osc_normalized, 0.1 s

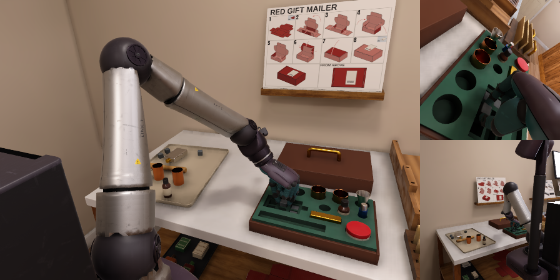R 470 -199 43, 0 -1 -100, -2 -100 1, 8, tips 15 30 125, 15 61 126, 7 45 63, -10 43 56, -22 42 51. Base. Camera -203 -313 521, 82 42 -39, 42 -90 -7

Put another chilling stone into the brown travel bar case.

[0.000, 0.000, 0.000, 0.000, 0.000, 0.000, 0.77, -0.001, -0.015, 0.000, -0.001, 0.013, 0.001, 0.000, 0.000, 0.000, 0.000, 0.000, 0.000, 0.000, 0.000, 0.000, 0.000, 0.000, 0.000]
